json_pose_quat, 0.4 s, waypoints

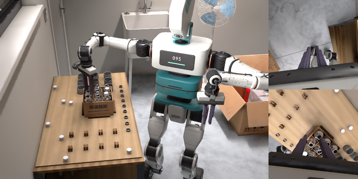R 332 -480 208, 0 0 -100, -43 -90 0, 48. L 363 239 206, 0 0 -100, 36 -93 0, 20. Base. Camera 1655 373 1145, -79 -33 -51, -39 92 0
{"right": {"position": [0.332, -0.480, 0.208], "rotation": [0.002, -0.976, 0.220, 0.001], "gripper": 0.048}, "left": {"position": [0.363, 0.239, 0.206], "rotation": [0.001, 0.983, 0.181, 0.000], "gripper": 0.020}, "base": [0.000, 0.000, 0.000]}

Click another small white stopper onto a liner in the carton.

{"right": {"position": [0.293, -0.594, 0.199], "rotation": [0.000, -0.972, 0.235, 0.000]}}
